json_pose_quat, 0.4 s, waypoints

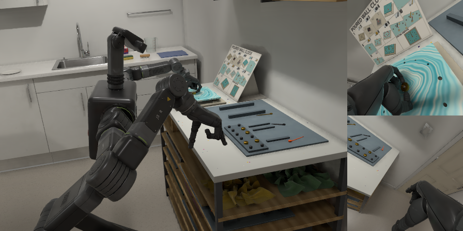R 339 -337 187, 0 0 -100, 100 0 0, 65, tips 15 -9 124, 15 99 126, 7 44 74, -10 40 66, -21 39 60. L 425 651 38, 0 0 -100, -91 -42 0, 16, tips 17 -26 106, 18 -68 108, 7 -45 62, -10 -43 56, -22 -42 51. Base. Camera 181 -1267 645, 5 93 -36, 99 -9 -7
{"right": {"position": [0.339, -0.337, 0.187], "rotation": [0.002, -0.707, -0.707, -0.001], "gripper": 0.065, "thumb": [0.015, -0.009, 0.124], "index": [0.015, 0.099, 0.126], "middle": [0.007, 0.044, 0.074], "ring": [-0.010, 0.040, 0.066], "little": [-0.021, 0.039, 0.060]}, "left": {"position": [0.425, 0.651, 0.038], "rotation": [0.001, -0.843, 0.538, 0.001], "gripper": 0.016, "thumb": [0.017, -0.026, 0.106], "index": [0.018, -0.068, 0.108], "middle": [0.007, -0.045, 0.062], "ring": [-0.010, -0.043, 0.056], "little": [-0.022, -0.042, 0.051]}, "base": [0.000, 0.000, 0.000]}

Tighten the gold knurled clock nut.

{"right": {"position": [0.339, -0.337, 0.186], "index": [0.015, 0.103, 0.125], "ring": [-0.010, 0.040, 0.065]}, "left": {"position": [0.425, 0.650, 0.038], "rotation": [-0.001, -0.984, 0.176, -0.001], "gripper": 0.015, "thumb": [0.017, -0.026, 0.107], "middle": [0.007, -0.044, 0.071], "ring": [-0.010, -0.041, 0.061], "little": [-0.022, -0.041, 0.055]}}
